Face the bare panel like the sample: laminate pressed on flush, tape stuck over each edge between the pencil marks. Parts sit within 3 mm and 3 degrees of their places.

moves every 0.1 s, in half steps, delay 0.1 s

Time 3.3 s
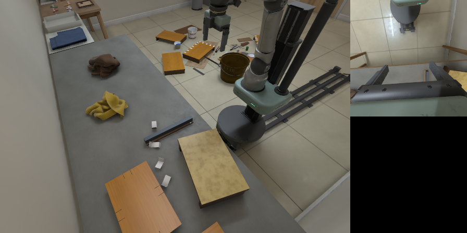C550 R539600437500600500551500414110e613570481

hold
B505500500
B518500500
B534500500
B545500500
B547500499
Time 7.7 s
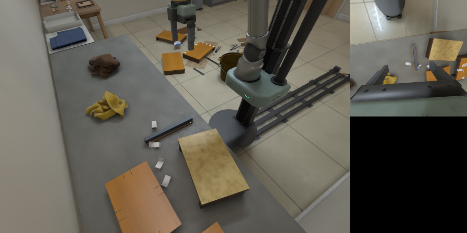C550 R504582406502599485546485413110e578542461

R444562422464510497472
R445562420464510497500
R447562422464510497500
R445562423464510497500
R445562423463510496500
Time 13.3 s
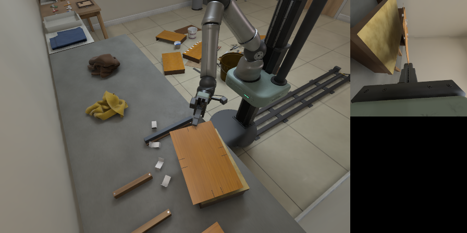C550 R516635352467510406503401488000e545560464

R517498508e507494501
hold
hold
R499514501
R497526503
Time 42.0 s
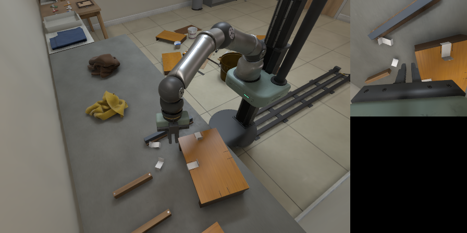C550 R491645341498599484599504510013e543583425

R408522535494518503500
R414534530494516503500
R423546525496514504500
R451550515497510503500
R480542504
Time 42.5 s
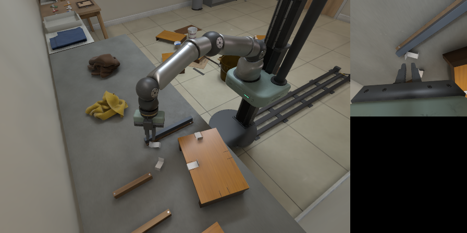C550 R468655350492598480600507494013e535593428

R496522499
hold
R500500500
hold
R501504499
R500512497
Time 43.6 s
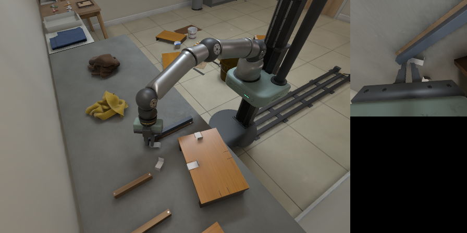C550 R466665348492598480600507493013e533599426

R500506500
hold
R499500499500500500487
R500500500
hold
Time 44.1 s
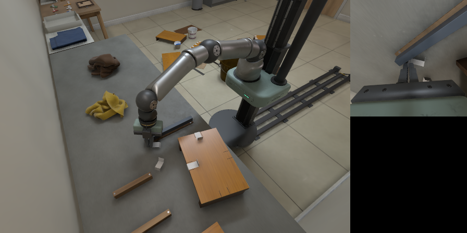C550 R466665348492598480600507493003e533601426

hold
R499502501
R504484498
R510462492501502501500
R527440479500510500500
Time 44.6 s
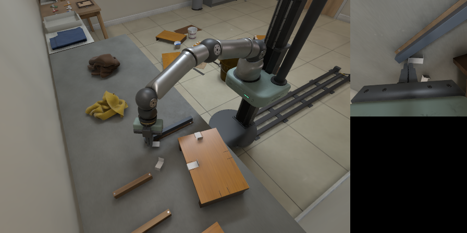C550 R467662348492598479600506493000e533600426

R546428464497518500500
R559428456494526500500
R563446452492532500500
R564458450492536500500
R568462449492536500500
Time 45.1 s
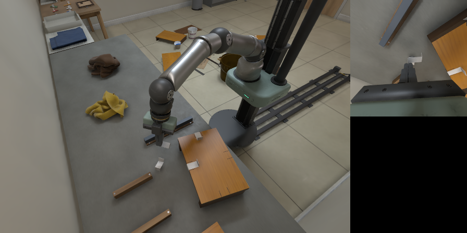C550 R481645337487596477595506470000e542588423

R568466449490536502500
R568466449492538503500
R568466449493538502500e547482475
R567468447492536503500
R566468449492536503500
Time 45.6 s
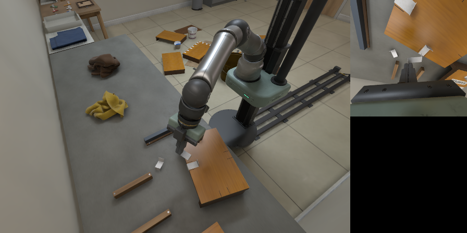C550 R500636322477594476578504438000e555578417

R570466447492536503500
R568468449493536505500
R568470449493536507500
R571482446493538507500
R568500446495536506500
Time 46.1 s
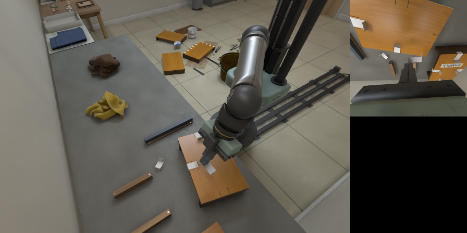C550 R520627308464591480552501415000e570580406

R557536455495532506500
R544566467495528506500
R523568483497518503500
R508556494499508501500
R499530501
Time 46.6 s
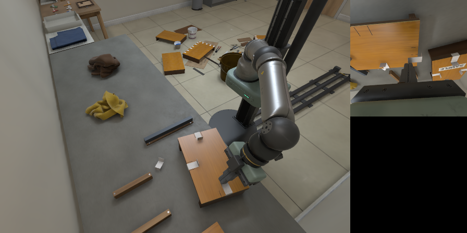C550 R532639299456589486529500404000e581593394

R500508500
hold
hold
R499510501500500503500
R496522502
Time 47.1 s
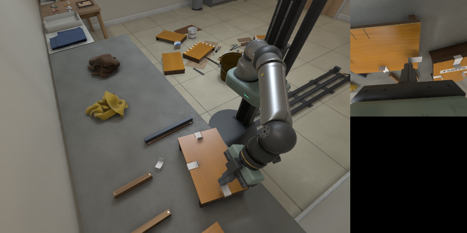C550 R532642299455588486529500404000e581593394

R497524503500500503500
R499520504
R500514503
R499510501500500500520
hold
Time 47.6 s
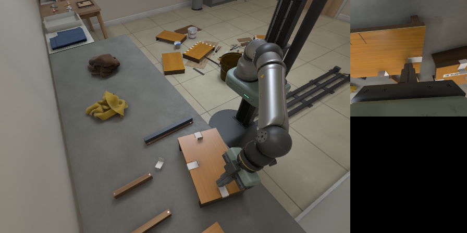C550 R531647300453587486529500404000e582591395

hold
hold
R501500501
R504504501501500493500
R504506501504500487500
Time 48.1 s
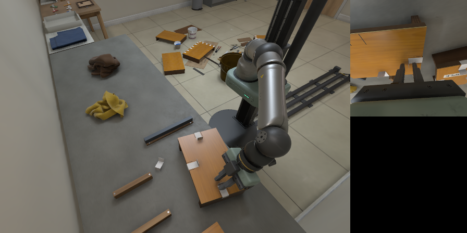C550 R531648300454588486529500404020e582591395

R501510501504500490500
R503514503503500494500
R504514501
R503518500
R503520500501500499500
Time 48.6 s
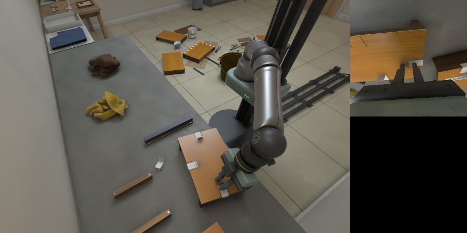C550 R532650300460591488528500404020e580594394

hold
hold
R507500501
R512480505
R506444511
R491420519500504497500
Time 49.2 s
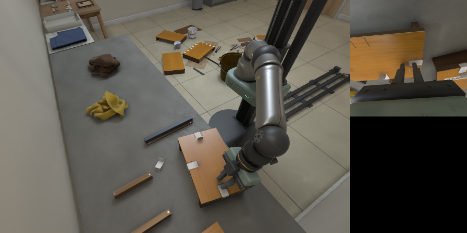C550 R533646301460591488529500404020e580592395

R460442532498512493500
R431474546497520489500
R415498552495524487500
R416510551494526486500
R416516551494528486500
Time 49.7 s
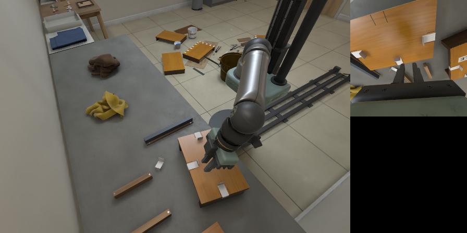C550 R518637312467594491513495401020e573588400

R416520551492528488500
R417522549492526488500
R417522549492526488500
R419532545490526488500
R423540543488526489500
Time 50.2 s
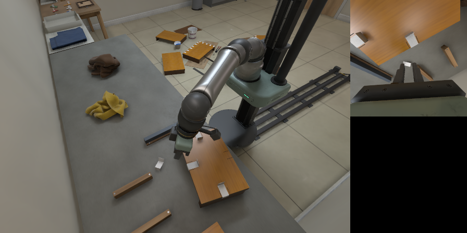C550 R497642324476597492488489401020e558591406

R437556537491524492500
R452570526493520493500
R471564514496512496500
R487548505
R499524499
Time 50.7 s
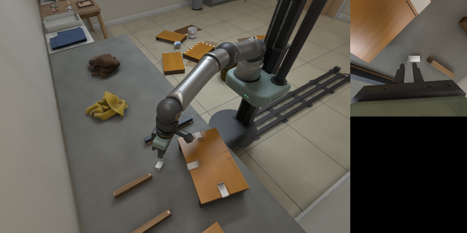C550 R481658333481598488468483407020e548597411

hold
R500500500
hold
R500502500
R499512499499500499500
R496522496
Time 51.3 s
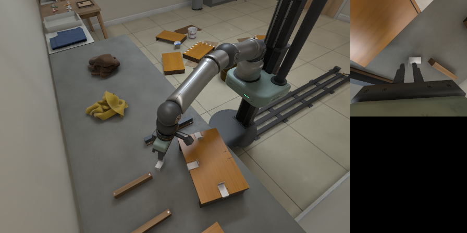C550 R481661333481598488468483407020e548598411

R496526496
R496522496
R496518499
R499514499
hold
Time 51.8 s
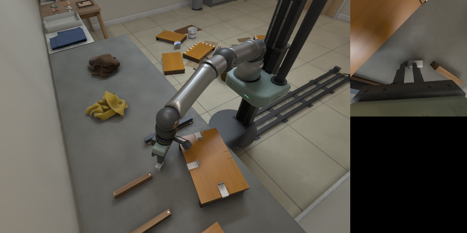C550 R480667332482598488468482407020e547602410

hold
R500500500500500500480
hold
hold
hold
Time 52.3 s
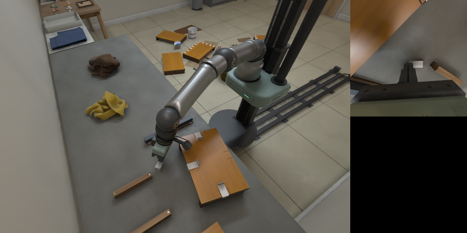C550 R480666332481597487468482407000e547602410

R500504503
R504486501
R511464502503498500500
R517440499503486500500
R520430499504472498500
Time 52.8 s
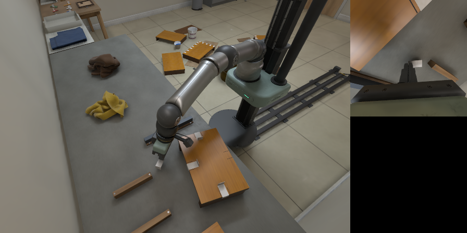C550 R481661332482597488470482406000e547599410

R514440499504466498500
R511454499503464500500
R511462499503462500500
R514464499503462500500
R517468499503464500500
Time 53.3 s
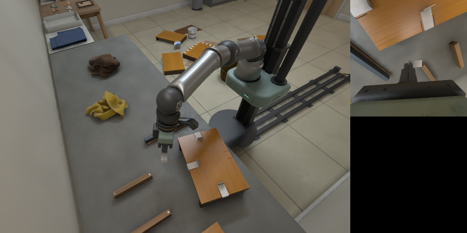C550 R485646331487598485503485401000e548595411

R520466499503464500500
R521468498503462500500
R524472497503462500500
R528474499503464500500
R532476497503464500500
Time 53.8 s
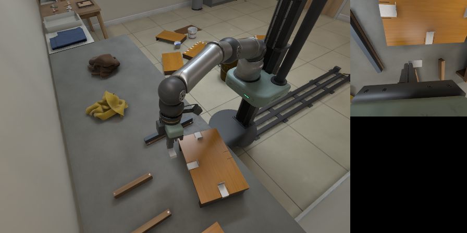C550 R490638331492598484535488407000e549593412

R534484496504464501500e505478513
R535488497503464503500e505472515
R537490498501462501500
R539496495501462501500
R539500495501464501500
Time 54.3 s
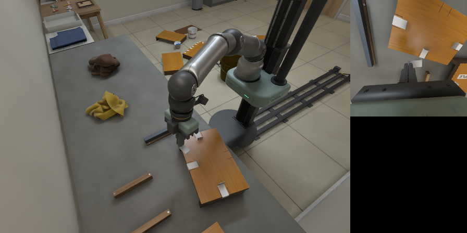C550 R501634330497599484568491428000e551586415

R538502497503464503500
R538504497503462503500
R538506497501462501500
R538508497501464501500
R538508497500464503500
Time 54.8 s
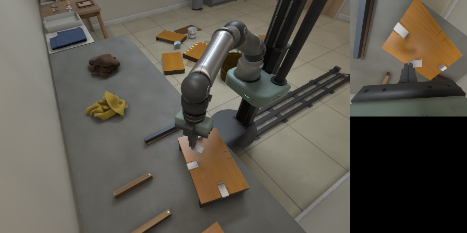C550 R512635329500599485590494456000e554580417

R538508497500462503500
R537508495500462503500
R537510495500464503500
R538510497500464503500
R537510498500464503500
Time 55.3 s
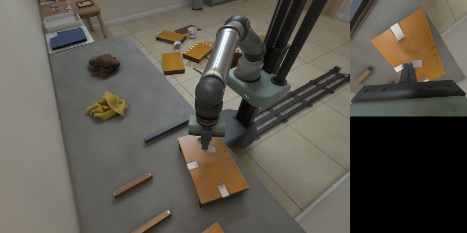C550 R523637328502599486600497491000e556575420

R538510497500464503500
R545510495500462503500
R552514493500464503500
R551518495500476503500
R542518498500488500500
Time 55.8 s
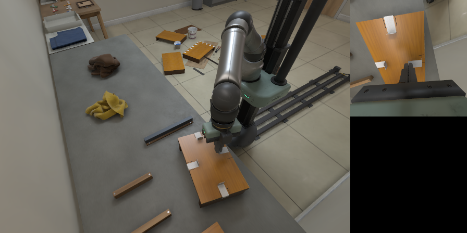C550 R534640327504599487597500523000e558572421

R527510497
R508504500500498500500
hold
hold
R499510499503502500500
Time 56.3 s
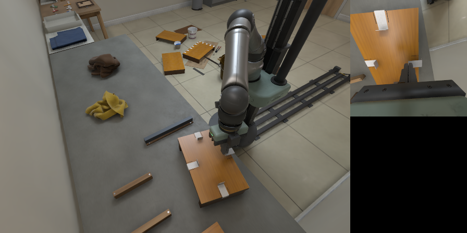C550 R539643326504599487596500529000e559571421

R496520499507502501500
R496522499
R496520499
R496516499
R497510500500500500520
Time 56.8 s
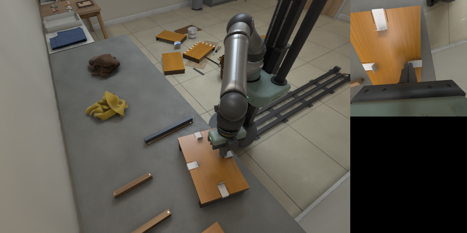C550 R539647326503599490596500528000e559574418

R499504501
hold
hold
R499500499501500501500
R499502499507500501500
R500506500513500504500
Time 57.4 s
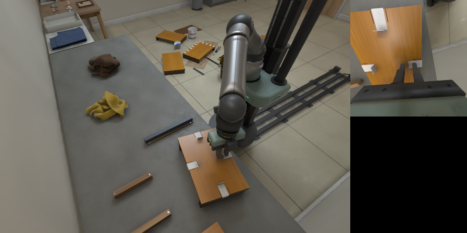C550 R538648326503600490596500528020e559574418

R503510500513500504500
R503512500510500504500
R499516501506500503500
R500518500
R500518500
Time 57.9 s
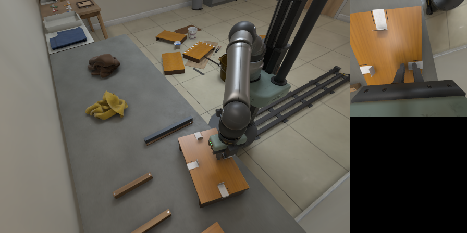C550 R538651326500600500596500528020e561579413

hold
hold
R500502500
R500482500
R500448503
R505422510
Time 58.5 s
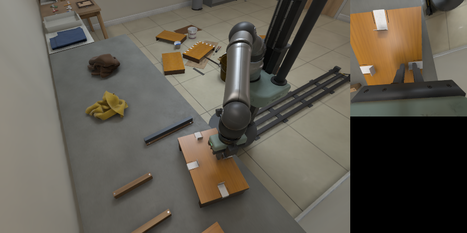C550 R538649326500600500596499528020e561579413

R514420526
R520426543500500500540e508444548
R524432554500500500540
R524440557500500500540
R521456546500500500530
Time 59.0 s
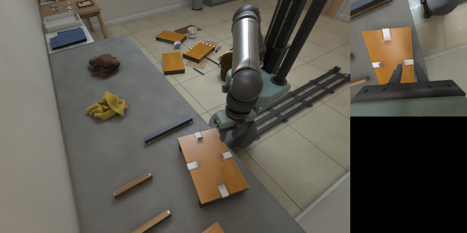C550 R542629335500600500596500528050e564566423

R514472529
R506488514501500499500
hold
hold
hold
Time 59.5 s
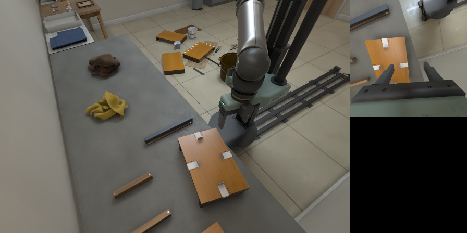C550 R545622342500600500596500528080e567559430

hold
hold
hold
hold
hold
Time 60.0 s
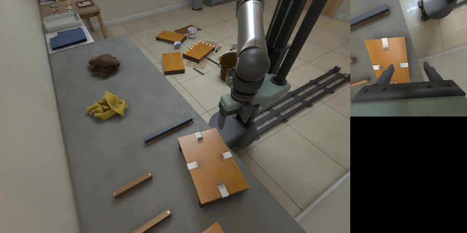C550 R546622342500600500596500528080e567559430

hold
hold
hold
hold
hold
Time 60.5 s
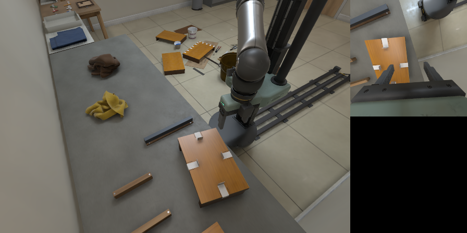C550 R546622342500600500596500528080e567559430

done
